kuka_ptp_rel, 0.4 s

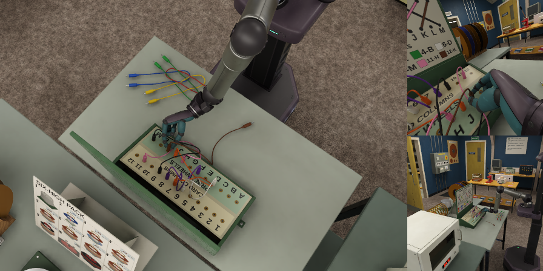R joints -18 72 -14 101 27 -62 72, 666 10 904, 81 32 -48, 46 -87 19, 1, tips 16 35 124, 17 57 125, 7 45 63, -11 43 56, -22 42 51. Torso joints 788. Base. Camera 912 356 2192, -25 -20 -95, -60 80 -1

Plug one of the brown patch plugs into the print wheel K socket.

PTP_REL {A1 -0.09, A2 0.61, A3 0.02, A4 -0.54, A5 0.35, A6 -0.32, A7 -0.27}
GRIP(0.2)
